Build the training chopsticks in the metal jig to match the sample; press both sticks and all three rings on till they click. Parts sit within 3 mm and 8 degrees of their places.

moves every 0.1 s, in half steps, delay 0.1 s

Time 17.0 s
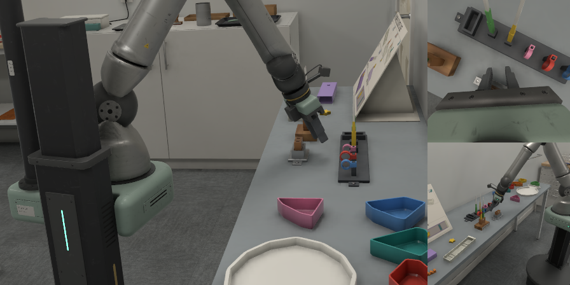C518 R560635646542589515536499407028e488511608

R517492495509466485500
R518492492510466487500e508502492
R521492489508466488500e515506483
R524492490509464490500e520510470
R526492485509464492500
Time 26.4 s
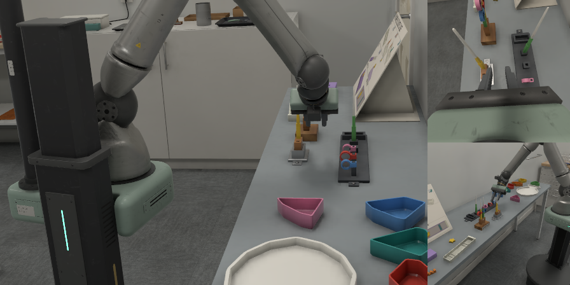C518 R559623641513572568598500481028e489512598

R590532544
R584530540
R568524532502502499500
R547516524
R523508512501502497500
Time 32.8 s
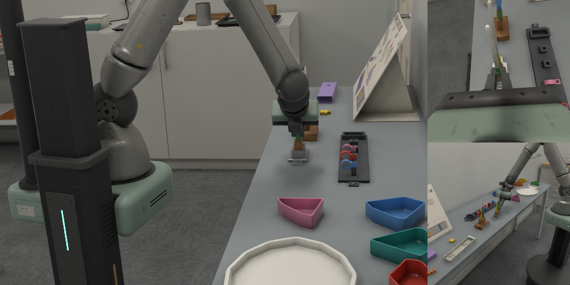C518 R545630645512572568598501482010e489512599

hold
hold
R499498498
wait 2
R500504500
R500508500
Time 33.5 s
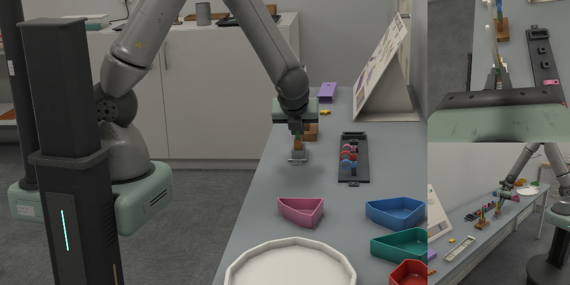C518 R545628645512572569598501482010e488511599

hold
R500502500500502500518
hold
R500502500500500500500
hold
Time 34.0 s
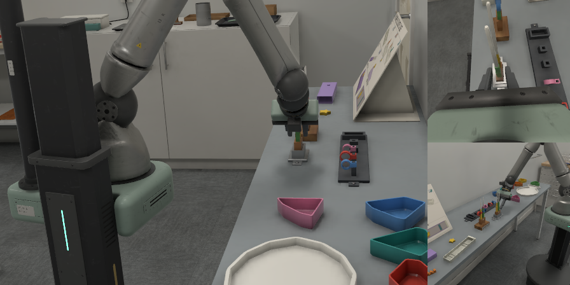C518 R545629645512572568598501481028e489511599

R500500500
hold
hold
hold
R499490494
R499482487
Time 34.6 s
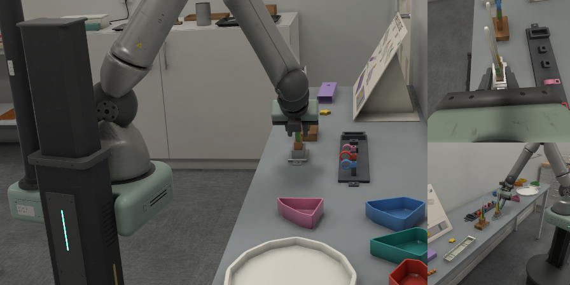C518 R545629645512572568598501482028e489511599

R496478480498504501500
R494476475496510502500
R491468463494520501500
R491462454490528502500
R492458451491534504500
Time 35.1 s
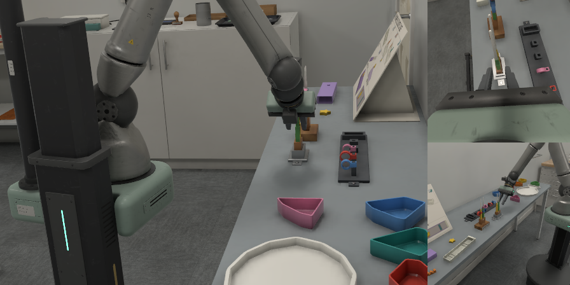C518 R543622637519574564596501471028e480506598

R496458454491536504500
R498458460491536504500
R500460465491536504500
R508462468493536503500
R512466473495536504500
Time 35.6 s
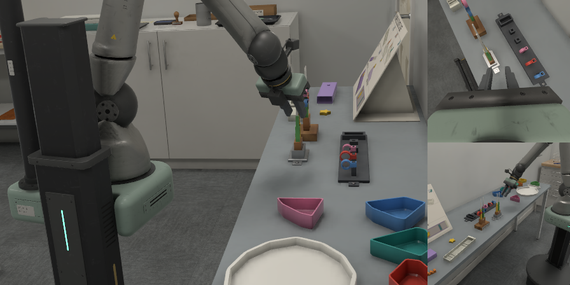C518 R543610626536580548580500440028e461499600

R517470478495538504500
R520474481496538502500
R524482485498536501500
R529490486498536501500
R535500485500538500500
